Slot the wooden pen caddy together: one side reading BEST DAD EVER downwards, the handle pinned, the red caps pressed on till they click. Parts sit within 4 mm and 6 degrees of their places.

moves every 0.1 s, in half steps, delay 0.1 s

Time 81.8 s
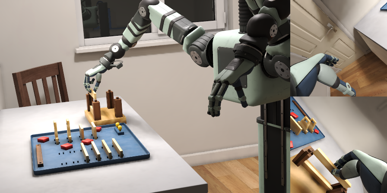C512 R439599758484599496405484474005t511530605i517547606m502547607r492534556e507514734 L546567526501600500587500550081t513510603i518411604m503411605r489410602e574489594

hold
hold
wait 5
R501502498500500496500
R499504497502498489500
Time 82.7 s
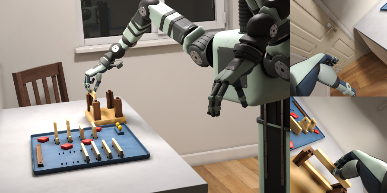C512 R439599758485599496405485474005t511530605i517547606m502547607r492534556e506514734 L546567526501600500587500550081t513510603i518411604m503411605r489410602e574489594

R499504497
R501504498501500498500
R503504499
R501504498
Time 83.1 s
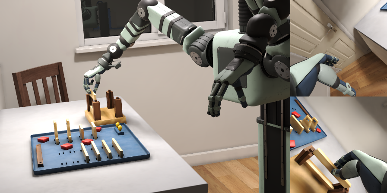C512 R438601758489599496404488473005t511530605i517547606m502547607r492534556e505515733 L546567526501600500587500550081t513510603i518411604m503411605r489410602e574489594

R501504498
R503504499
R503504499
hold
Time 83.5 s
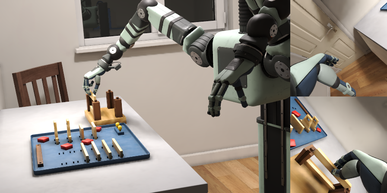C512 R438602758489599496404488473005t511529605i517547606m502547607r492534556e505516733 L546567526501600500587500550081t513510603i518411604m503411605r489410602e574489594

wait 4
R503498499
hold
hold
R504506500
R504518500
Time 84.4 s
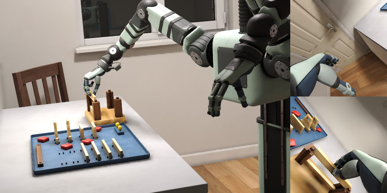C512 R438602758489599496404488473005t511529605i517547606m502547607r492534556e505516734 L546567526501600500587500550081t513510603i518411604m503411605r489410602e574489594

R503530499
R503536499
R502534501
R503528499
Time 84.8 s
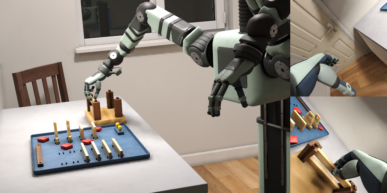C512 R438610758489599496404489473005t511530605i517547606m502547607r492534556e503521736 L546567526501600500587500550081t513510603i518411604m503411605r489410602e574489594

R503520499
R503512499
R503504499
hold
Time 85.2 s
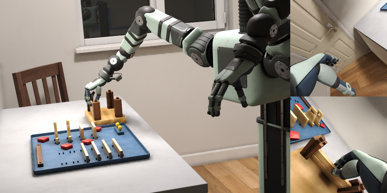C512 R438614758489599497404488473005t511530605i517547606m502547607r492534556e502523736 L546567526501600500587500550081t513510603i518411604m503411605r489410602e574489594

hold
Rt499502499i500499499m500499499
Rt498492499i499504500m500505500
Rt499493499
Rt500493499i499504500m501505500
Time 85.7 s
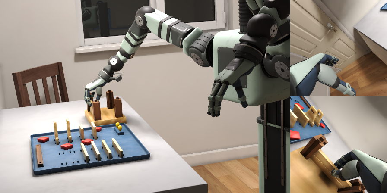C512 R438614758489599497404489473013t510525604i516550606m502550606r492534556e502523737 L546567526501600500587500550081t513510603i518411604m503411605r489410602e574489594

Rt499494499i500504500m500505499
Rt499498500i501504500m500505499
Rt499500500i502505500
Rt499502501m501502500
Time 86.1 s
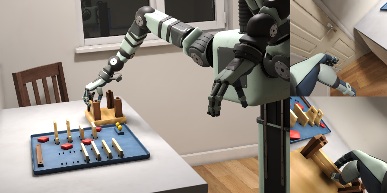C512 R438614758489599497404489473022t509521604i517555606m503556605r492534556e502523736 L546567526501600500587500550081t513510603i518411604m503411605r489410602e574489594

Rt500502500
hold
hold
R503486499t503501501i502499500m502499500
R502472497
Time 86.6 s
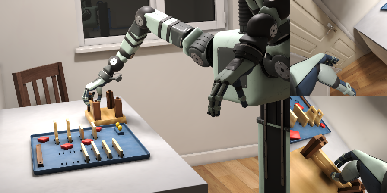C512 R438614758489599497404489473021t509523604i518557605m504556605r492534556e503523736 L546567526501600500587500550081t513510603i518411604m503411605r489410602e574489594

R500456484
R500444465501500498500t501500500
R496444437
R494452410501500498500
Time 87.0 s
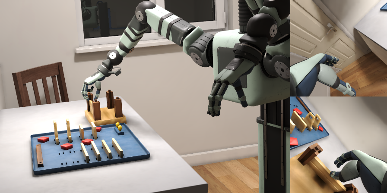C512 R438604753490599497404489473020t512523605i520556605m506556605r492534556e503513728 L546567526501600500587500550081t513510603i518411604m503411605r489410602e574489594

R492466394
R494478388500502496500
R496486387
R498490384500500496500
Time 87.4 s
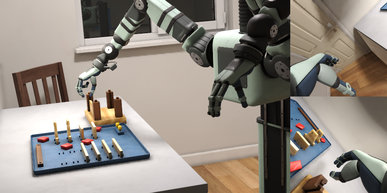C512 R435597729492600498404492474020t512523605i520556605m506556605r492534556e503504710 L546567526501600500587500550081t513510603i518411604m503411605r489410602e574489594

R499496382
R503500384499500497500
R505502385499502497500
R506506387502502497500
